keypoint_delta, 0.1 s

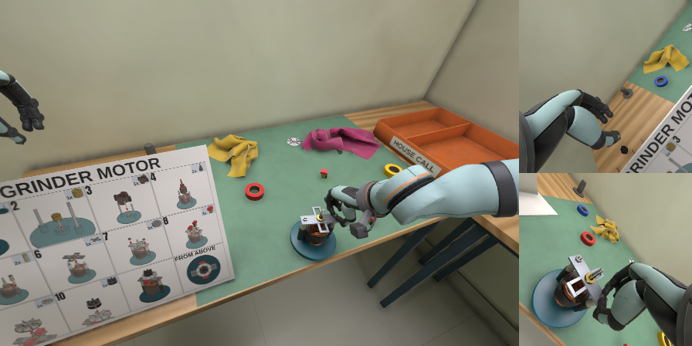R 181 416 296, 0 100 1, -37 0 93, 1, tips 14 27 90, 16 44 91, 6 37 54. L -344 179 277, 0 100 0, 22 0 -98, 23, tips 13 -22 104, 20 -57 105, 5 -57 106. Base. Camera 507, 1 69 73, 100 -2 0

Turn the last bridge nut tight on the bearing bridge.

R497501506499500504503500495t502509496i502492495m500501498 L500500500499500505501500496i500500500m500500500 B500500500
